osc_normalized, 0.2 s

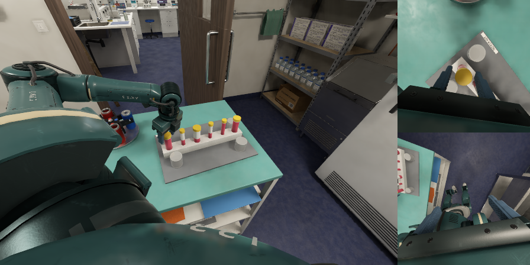R 310 -168 555, 0 0 -100, 0 -100 0, 110. L 337 453 112, -3 26 -97, 99 14 0, 53. Base. Head 42 43. Camera 91 56 551, 54 49 -68, 67 -74 0

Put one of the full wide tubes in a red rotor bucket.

[0.000, 0.000, 0.000, 0.000, 0.000, 0.000, -1.00, 0.000, 0.000, 0.000, 0.000, 0.000, 0.000, 0.59, 0.000, 0.000, 0.000, 0.000, 0.000]
